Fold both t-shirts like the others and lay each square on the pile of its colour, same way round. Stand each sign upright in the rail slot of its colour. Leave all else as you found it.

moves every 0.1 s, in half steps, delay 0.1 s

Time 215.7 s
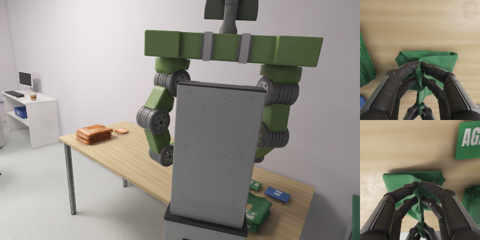C517 R570657543494600495575501433000t519491647i518507647m482508647r482490648e586601470 L547658517504600507425498567000t519505646i518495647m482490646r482508647e488603461

R516524488503500503500 L515526486503498503500
R517528486503500503500i500463475 L515526484504500501500
R517528484503500505500 L515528484506500502500
R517528484504500507500 L515528484505498504500
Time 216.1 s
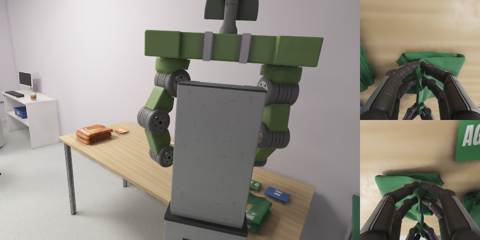C517 R573663540491600497575505434000t519491647i518507647m482508647r482490648e588603466 L550663515502600510425495566000t519505646i518495647m482491646r482508647e488604462

R515528484505500506500 L515528484505498504500
R515528486505500506500 L513528485505500504500
R514526489503500505500 L512526487506500502500
R512526489503502505500 L510524488506500502500
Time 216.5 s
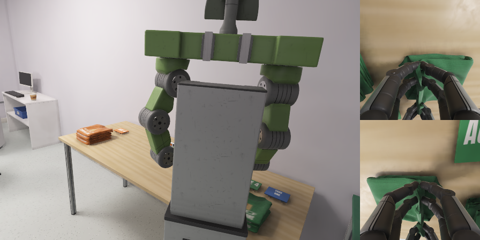C517 R576669538487599499574510434000t519491647i518507647m482507647r482490648e589605461 L554669512499599514425490565000t519505646i518495647m482491646r482508647e489605463

R509522490503502505500 L509520492504500501500
R507518490503500503500 L509516492501500502500t499476485
L503514490
R501502496502500501500
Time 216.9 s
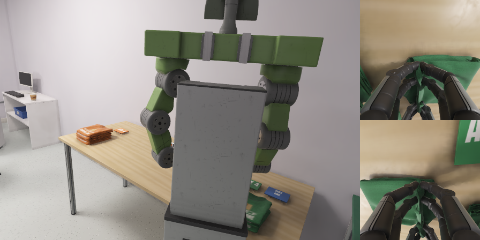C517 R578674536483599501574513434000t519491647i518507647m482507647r482490648e590606459 L555674510496599516425486565000t519504645i518494648m482491646r482508647e490606464

L499500498501498498500
hold
hold
hold
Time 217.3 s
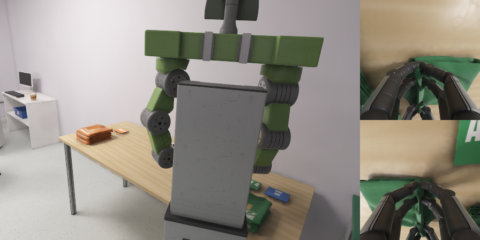C517 R578675536483599502573514434000t519491647i518507647m482507647r482490648e590606458 L556675510497598517425486564000t518504645i518494648m482491646r482507647e489606464

hold
hold
Li500539472
hold
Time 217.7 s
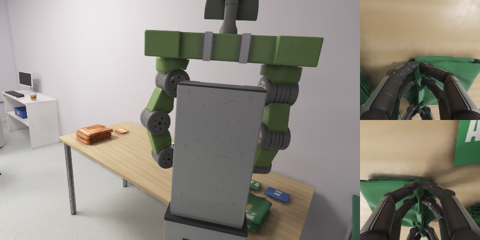C517 R578675536483599502573514434000t519491647i518507647m482507647r482490648e590606458 L556675510497598517424487564000t517504645i518494648m482490646r482507646e489606464

Lt501477486
hold
hold
hold
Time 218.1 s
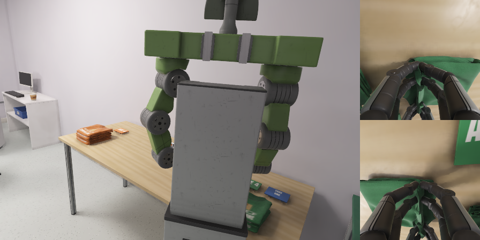C517 R578675536483599502574514434000t519491647i518507647m482507647r482490648e590606458 L556675510497599517424487564000t518503645i518494648m482490646r482507646e490606464

hold
hold
hold
R504500493t500524485i500467478m500465477r500537476 L504500493t500481489i500535475m500533480r500468479
R510500488t500509493i500485490m500484490r500518489 L510500488t500497496i500516488m500515491r500486491
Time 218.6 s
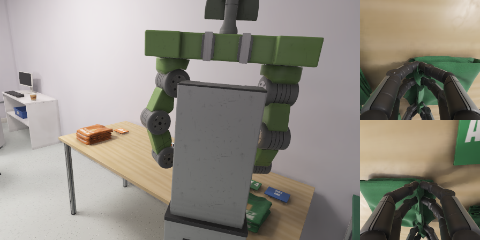C517 R579675536483599502573514434000t519491647i518507647m482507647r482490648e590606458 L556675510497599517424486564000t518503645i518494648m482490646r482507646e490606464

R509498490499500498500t500488498i500511498m500510498r500492497 L509498490498500499500t500517501i500489497m500491499r500511499
R506498493497500495500t500480500i500523501m500522500r500481499 L506498493497502497500t500520502i500477499m500481500r500522500
R504498495495498494500t500478501i500526502m500524501r500478500 L504498495495502496500t500527503i500474500m500478501r500524501
R504498495495498494500t500487501i500517502m500517501r500484501 L502498494495500494500t500515501i500482501m500485501
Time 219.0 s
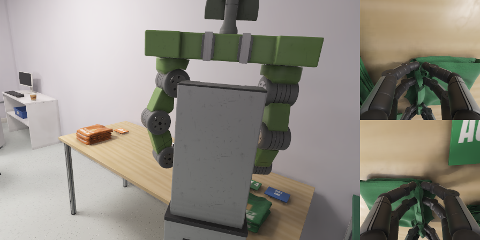C517 R580675534485599501574512433017t519481646i518514645m482515645r482485645e590606457 L558675508498599516425488565013t518516645i518487645m482484645r482515645e490606465

R504496495495500494500t500497500i500506500m500506500r500494500 L504498495495500494500t500507500i500494500m500494500r500506500
R507496492495500494500 L507498492493500494500
R512498487496500493500i500499500m500499500r500501500 L512496487493502494500m500501500
R515498484496500493500 L515496484493502494500
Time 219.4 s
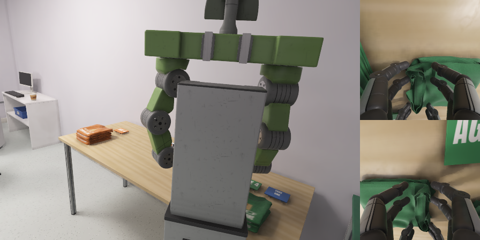C517 R582674533489599497575507434045t519469647i518530647m482530647r482470646e590606458 L559674507501599512424493565044t518530646i518470646m482470646r482531646e490606464

R515496484494498492500 L517498484493500494500
R515496484494498492500 L515498486493500494500
R512496487494500492500 L512496487493502494500
R507496492495500494500 L507494492495502494500
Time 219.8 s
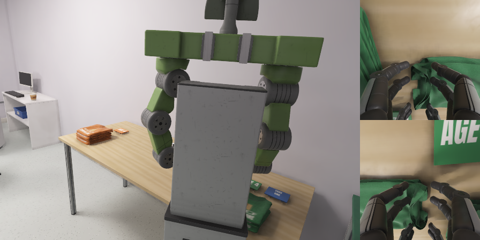C517 R585674530494600494575500434044t519470647i518530647m482530647r482470646e590606457 L562674504506600507425500566044t518530646i518470646m482470646r482530646e490606465

R501490496497498497500 L504490495497500495500
R499482498 L499484498
R498474499499500498500 L498474499499500498500
R498466501 L498466501498500499500
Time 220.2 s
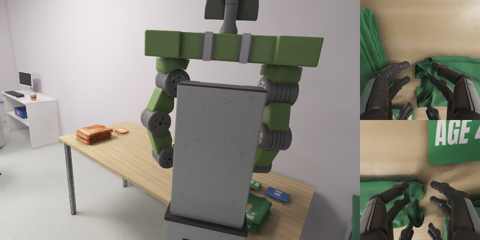C517 R586672529497600491575497435044t519470647i518530647m482530647r482470646e590605458 L564672503509600504425504566044t518530646i518470646m482471646r482530646e490606464

R495460503499500498500 L495460503498500499500
R493460502 L493460504
R493474502498500499500 L495474503
L498490499
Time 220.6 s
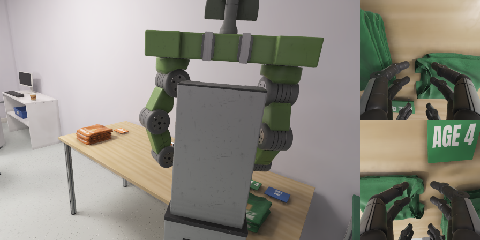C517 R586664530498600491575495434044t519470647i518530647m482530647r482470646e590604459 L563664504510599503425505566044t518530646i518470646m482471646r482530646e489605464

hold
R501498498
hold
R498498499 L498498499
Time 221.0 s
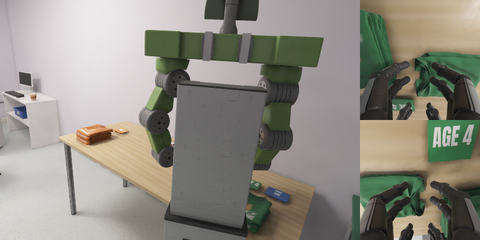C517 R585663530498599490575495434044t519470647i518530647m482530647r482470646e590603459 L562663504510599503425505566044t518530646i518470646m482471646r482530646e490605464

R490498505 L490498505
R481496513 L481496513
R475494520501500498500 L475496520498500499500
R470496523 L472496525
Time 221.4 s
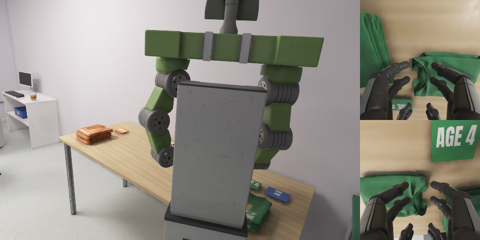C517 R583663532499599490575494434044t519470647i518530647m482530647r482470646e589603461 L560663506510599503425505566044t518530646i518470646m482471646r482530646e489605463

R467496526 L467496528
R464496529 L464496529500500500500
R464496531501500498500 L462496528
R461496532 L461498532
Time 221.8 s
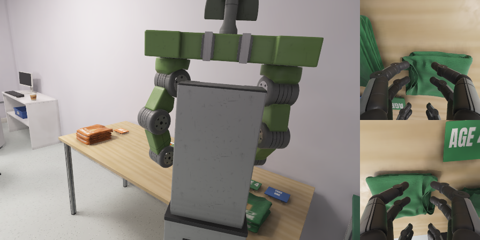C517 R576662538500599490575493435044t519470647i518530647m482530647r482470646e587602467 L553662512510599502425507566044t518530646i518470646m482471646r482530646e488604462

R459496534 L461498534499500502500
R456498535 L458500536498500501500
R455500539502500499500 L455502539
R453504540 L453506540
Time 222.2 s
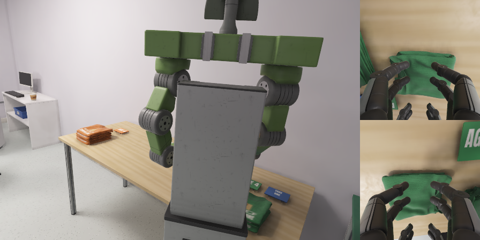C517 R567662546501599489575493434044t519470647i518530647m482530647r482470646e584600476 L544662520510599500425508566044t518530646i518470646m482471646r482530646e489604460

R450508542501500498500 L450510542500500500500
R450512542 L450514542498500501500
R456516537502500499500 L456516537
R464518531 L464516531
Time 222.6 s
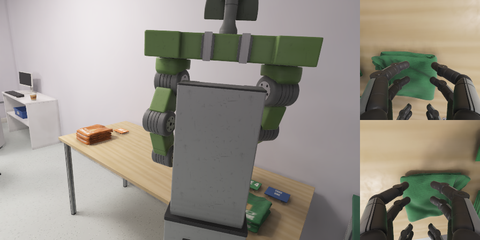C517 R556664555503599489575491435044t519470647i518530647m482530647r482470646e578595487 L534664529511599498426509566044t518530646i518470646m482471646r482530646e491604461

R475516522502500499500 L475518522
R484514512 L485516514499500502500
R490516505 L492516506
R493516502504500499500 L494516505499500502500
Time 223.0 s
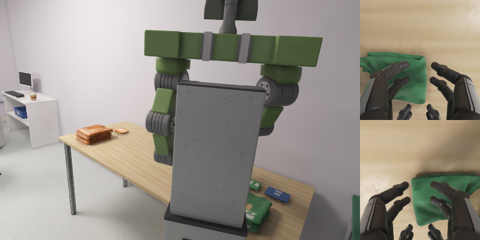C517 R551668560504599490575490435043t519470647i518530647m482530647r482470646e574591494 L529668534510599497426509566044t518530646i518470646m482471646r482530646e493605464

R498516499 L497516503499500502500
R498512499 L500514500
R501508498
R501502498 L501500498
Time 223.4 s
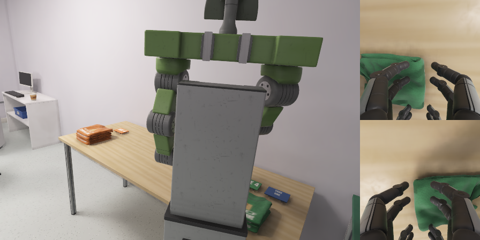C517 R550672560504600491575491435043t519470647i518530647m482530647r482470646e573591495 L528672534509600497425509566044t518530646i518470646m482471646r482530646e493605465

hold
hold
R501504496 L502504499
R501512496 L502512501
R501516496 L502518501
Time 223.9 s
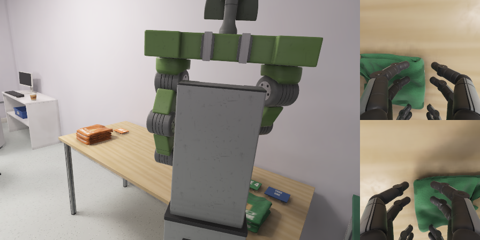C517 R550672560504600491575491435043t519470647i518530647m482530647r482470646e573591495 L528672534509600497425509566044t518530646i518470646m482471646r482530646e493605465

R501518498502500499500 L502520499
R501520496 L503520497499500502500
R501520496 L502518499
R501516496 L502516499
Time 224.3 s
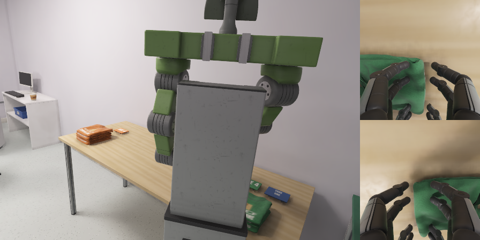C517 R550676560505600492575491434043t519470647i518530647m482530647r482470646e572591495 L528676535509600497425509566044t518530646i518470646m482471646r482530646e494606466

R501512498 L501514498
R501508496 L501508498500500500500
hold
hold
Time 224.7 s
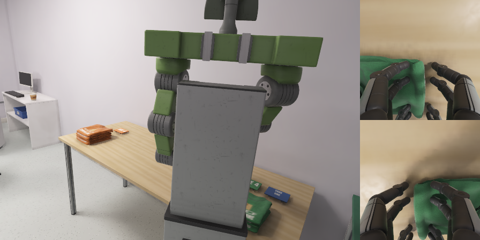C517 R550679560505600492575491434044t519470647i518530647m482530646r482470646e572591496 L529679535509600496425509566044t518530646i518470646m482471646r482530646e494606467

R501506496t500502500i500497500m500498500r500502500 L503504497t500499500i500502500m500502500r500498500
R504508495t500505500i500495500m500495500r500505500 L504508495t500496500i500505500m500504500r500496500
R504506493i500495500 L504508495m500504500r500496500
R506506493t500505500i500495500r500505500 L504506495t500496500i500504500m500504500r500496500
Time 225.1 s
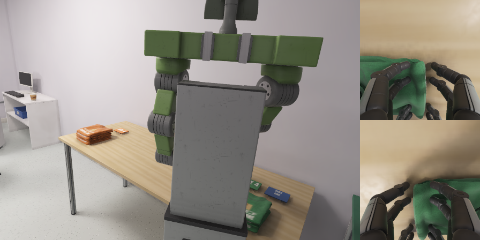C517 R551679559505600492575491434038t519473647i518527647m482528646r482473646e572591496 L529680534509600496425509566039t518528646i518473646m482473646r482528646e494606467

R506506493t500505500i500495500m500496501r500505500 L504504495t500496500i500504500m500504500r500496500
Rt500505500i500495500m500496501r500505500 L504504495t500496501i500504501r500496501
R504506495t500505500i500495500m500496501r500505500 L504506495t500496501m500503501r500496501
R504506493t500505500i500495500m500496500r500505500 L504506495t500496500i500503501m500503501r500495500
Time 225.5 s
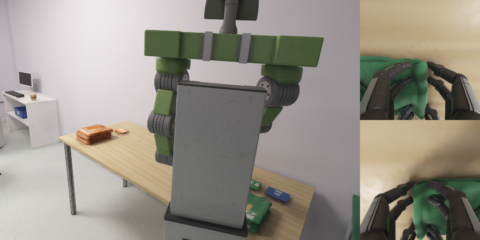C517 R551679559505600492575491434028t519479646i518523647m482524646r482479646e572591496 L530680534509600496426509566030t518523647i518477646m482477646r482524647e494606466

R506508493t500505500i500494500m500496500r500505500 L504504495t500494500i500504501m500503501r500494500
R506508493t500505500i500494500m500496500r500505500 L504506495t500494500i500504501m500503501r500494500
R506508493t500505500i500494500r500505500 L504506495t500495500i500504501m500504501r500494500
R506508493t500505500i500494500m500497501r500505500 L504506495t500494499i500505500m500504500r500493499
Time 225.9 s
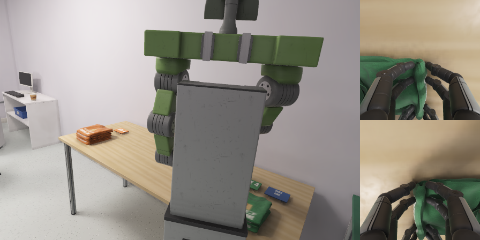C517 R552679558505600492575491434018t519485647i518519647m482521646r482483647e573592495 L531679533509600496425509566020t518517647i518481646m482481646r482519647e494606466

R506508493t500505500i500494500m500497501r500506500 L504508495t500494499i500505500m500504500r500493499
R506508493t500505500i500493500m500497501r500506500 L504508495t500495500i500505500m500505500r500493499
R506508493t500505500i500493499m500496501r500507499 L504506495t500495500i500505500r500494499
R506508493t500505500i500493499r500507499 L504508495t500495500i500505500m500504500r500495500
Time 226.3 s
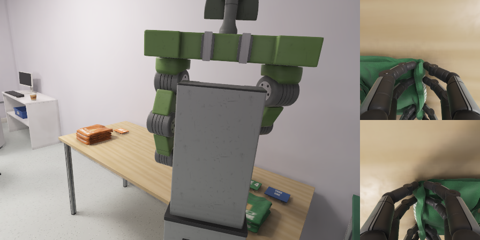C517 R553679558505600492575491434008t519491647i518515648m482518646r482486648e573593494 L531679532509600496426509566011t518512647i518485647m482485646r482513647e494606466

Rt500505500i500493499m500496500r500508499 Lt500494499i500505500m500505500r500494500
R504510493t500506500i500493499m500495500r500503499 Lt500498499i500501500
Rt500506499i500493499m500500501 Lm500505500r500497499
Rt500506497i500490496m500492498r500512495 Lt501488495i500514494m500513494r500484493
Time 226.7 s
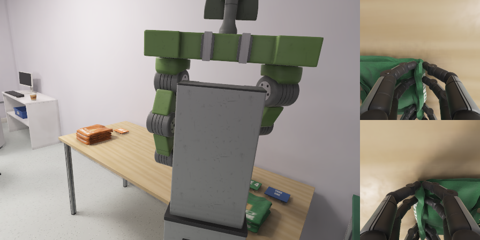C517 R553679557505600492575491434001t519495648i518512648m482516647r482488648e574593493 L532679532509600497426509566009t518511648i518486647m482486647r482512648e494606466

R504510495t500516491i500475487m500478490r500527487 Lt501478489i500528486m500526486r500471484
Rt499525484i500464477m500466481r500538477 Lt500472484i500537478m500536478r500462475
Rt499527483i500461475m500464480r500536477 Lm500534479
Ri500462475m500465480r500534477 Li500535479m500533480r500465477
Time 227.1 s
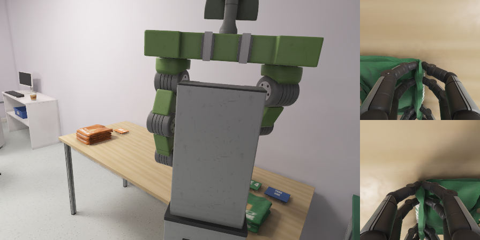C517 R553679557505600492575491434000t519496647i518511647m482514645r482495645e574593493 L532679532509600497425509566004t518508646i518488646m482489645r482509646e494606466

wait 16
R504500495 L502498494
R506490493 L502486492
R507480492 L504476493
R507470492500500500500 L504470493
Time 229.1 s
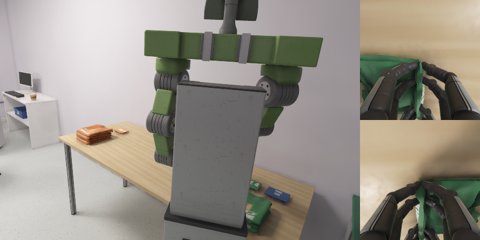C517 R554678557505600492575491434000t519496647i518511647m482514645r482495645e574594492 L532678532508600496425509566003t518508646i518489645m482489645r482509646e493606465

R509462490 L507464490
R509458490 L510460488
R510456488 L511456491501500498500
R512454489498500501500 L509454490
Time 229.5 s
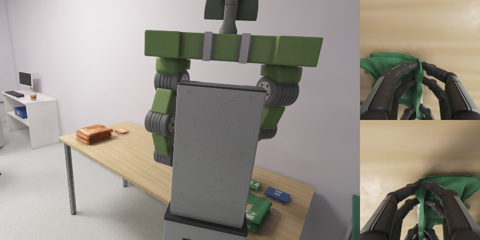C517 R555670555505600492575491434000t519496647i518511647m482514645r482495645e576596488 L534670530509600497425509566003t518508646i518489645m482489645r482509646e493605464

R514452487 L512450487
R514448487 L517448486502500501500
R517444484 L518446482
R520442483 L518442480
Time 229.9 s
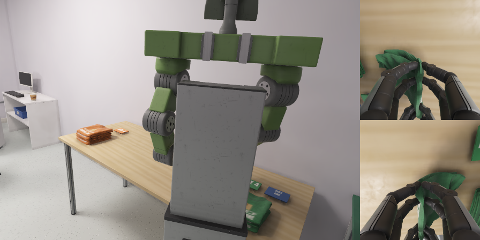C517 R558659553504600492575492435000t519496647i518511647m482514645r482495645e578596485 L536659528509600498425508566003t518508646i518489645m482489645r482509646e492604463

R520440481498500501500 L520440481
R520438481 L520440481501500498500
R520438483 L520438483
R520438483 L518438482
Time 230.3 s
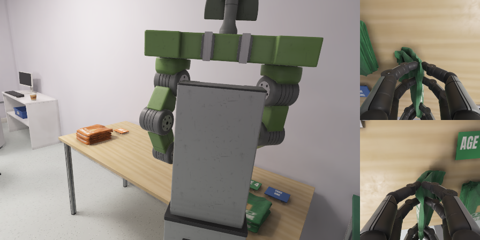C517 R562646549503600491575492435000t519496647i518511647m482514645r482495645e580595481 L540646524510599499426508566003t518508646i518489645m482489645r482509646e492601463

R517438484496500499500 L518438482
R517438484 L518440482
R517440484e506450493 L517440484500500500500
R517440484498500501500e507440490 L517442484
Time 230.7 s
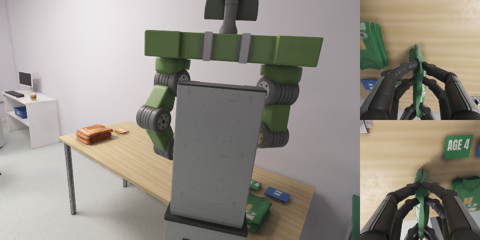C517 R566633546503600491575492435000t519496647i518511647m482514645r482495645e582589479 L544633521510599499426508566003t518508646i518489645m482489645r482509646e492597465

R515442486e507442492 L515444484501500498500e503458503
R515446486e507448492 L513448485e501454502
R512448487 L512448487e501456502
R512454487498500499500 L512452489
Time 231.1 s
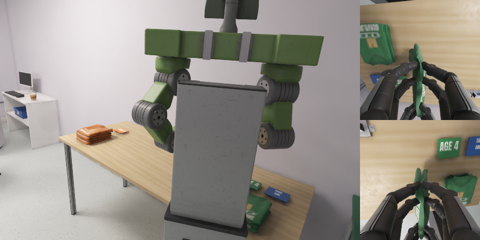C517 R569621543502599490575492435000t519496647i518511647m482514645r482495645e583578476 L547621518511599499426509566003t518508646i518489645m482489645r482509646e493589465

R511460491 L510458488
R509464492 L509466490
R504478493 L506480493
hold
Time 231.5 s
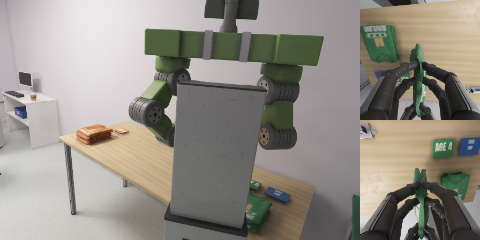C517 R571613542502599489575491435000t519496647i518511647m482514645r482495645e584571475 L549613517511599499426509566003t518508646i518489645m482489645r482509646e494582466

hold
hold
hold
R501498498
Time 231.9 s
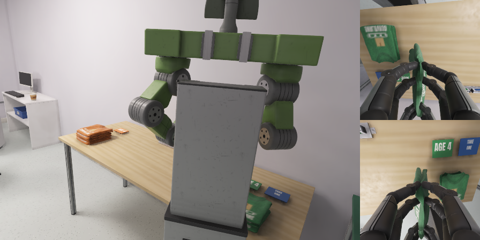C517 R571613541502599489575491435000t519496647i518511647m482514645r482495645e584570475 L550613517511599499426509566003t518508646i518489645m482489645r482509646e494582466

hold
hold
hold
hold
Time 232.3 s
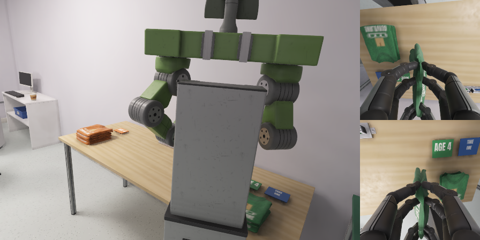C517 R571613541502599489575491435000t519496647i518511647m482514645r482495645e584570475 L550613517511599499426509566003t518508646i518489645m482489645r482509646e494582466

hold
hold
hold
hold
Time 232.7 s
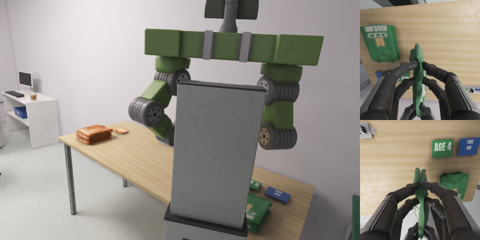C517 R571613541502599489575491435000t519496647i518511647m482514645r482495645e584570475 L550613517511599499426509566003t518508646i518489645m482489645r482509646e494582466

hold
hold
hold
hold
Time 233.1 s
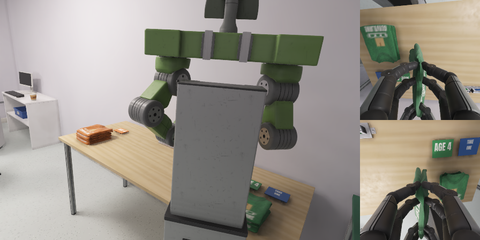C517 R571613541502599489575491435000t519496647i518511647m482514645r482495645e584570475 L550613517511599499426509566003t518508646i518489645m482489645r482509646e494582466

R507496504504504501500 L502496509504504501500
R514494510505510504500 L504494520505510504500
R519494514507512504500 L509494528507512506500
R522494517510514503500 L510494530508514509500
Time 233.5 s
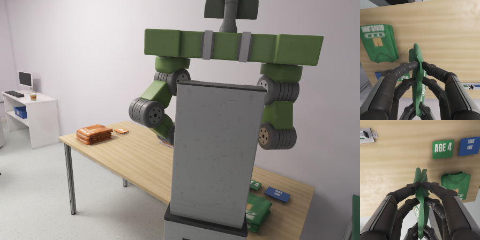C517 R573612543500600491572494431000t519496647i518511647m482514645r482495645e585570475 L550612520509600501429506570003t518508646i518489645m482489645r482509646e495581468

R525494520512516503500 L511492533510516509500
R525492520511518505500 L511492534510516509500
R525490520513520506500e512514503 L512490537510518507500
R525490522513520504500e510510501 L513490541510518507500
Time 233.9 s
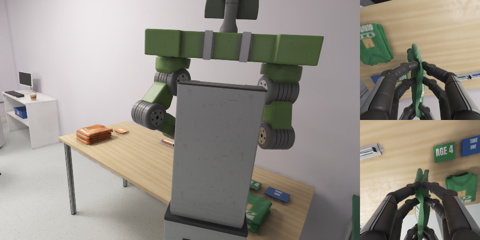C517 R578611548496600499563502423000t519496647i518511647m482514645r482495646e587574476 L552611527503600506437497577003t518508646i518489645m482489645r482509646e500578472

R526492524515520505500e511508499 L514490544512520510500e531500530
R528490525515522505500e507502498 L514490546514520510500e533506531
R528490525515522506500 L516490546514522510500
R530490526517522507500 L517490549514522510500
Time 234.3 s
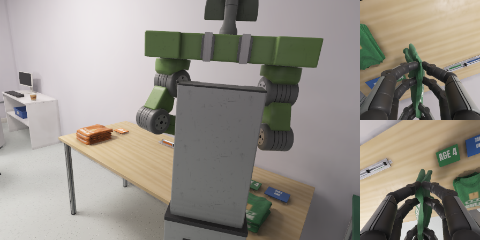C517 R584609554494599510551512415000t519496647i518511647m482513645r482495646e589575476 L555609538497599514449487585003t519508646i518489645m482490645r482509646e506578478

R529492527517524507500 L519492549513522512500
R527490527515524506500i500462476 L518490551514522510500i500533480
R527490527515524505500t500527483 L518490551512524508500
R525492528516524503500 L518492551513524506500
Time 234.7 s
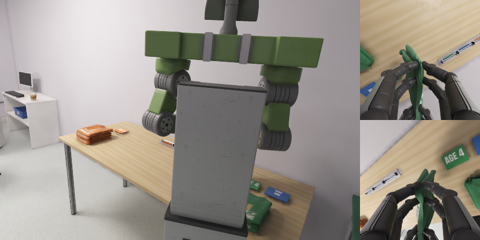C517 R590608561491597522535524409000t518496647i518511647m482513645r482495646e592579477 L559608549492597523465476591003t519508647i518490645m482490645r482509646e512576484

R523492528514524502500 L518492551516524503500
R524492526514524502500 L516492551516524501500
R524490526515524500500 L516492551515524500500
R522492525513524500500 L518492551513524500500
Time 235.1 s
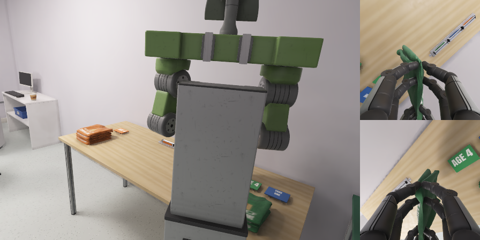C517 R596606567495594533518534408000t518496647i518511647m482513645r482495646e593582478 L563606561494594533482466592003t519508647i518490644m482490645r482509646e516577489

R522492525513522500500 L519492549513524498500
R520494525513522500500 L519492549513522498500
R518494522513522500500 L517492547513522500500
R517492522513520500500 L518494545513520500500r500464477
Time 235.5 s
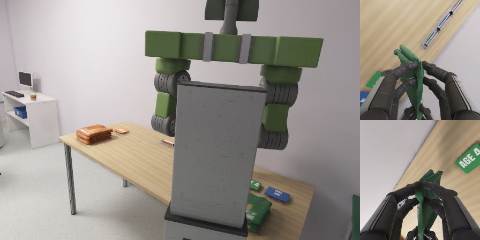C517 R601605573501591542503542409000t518496647i518510647m482513645r482494646e593585479 L568605572500591541497459591002t519508647i518490644m482490645r482509646e519578493

R517494520510518501500 L517494541513520500500i500532481
R516494517510518501500 L516494538511518499500
R512494516510516501500 L515496536511518499500
R510494515509516498500 L515496534511516499500
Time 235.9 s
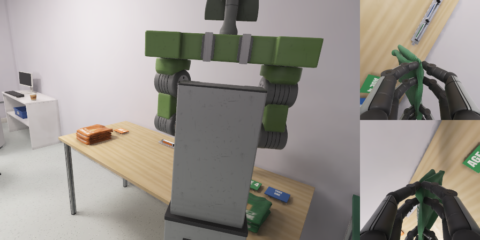C517 R605604578506588548490548413000t518496647i518510647m482513645r482494646e594586481 L572604582506588547510452587002t519508647i518490644m482490644r482510647e521578497

R509496513507514498500 L512496529509514498500
R507496511506512500500 L510496524507512498500
R505496506 L504498514
L501498504502504499500
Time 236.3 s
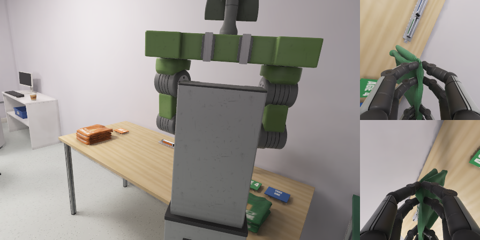C517 R607603581511585551482552417000t518496647i518510647m482513645r482494646e593587482 L575603588511585551517448583002t519508647i518490644m482490644r482510647e522578500

Re500514506 L499498498
hold
hold
hold
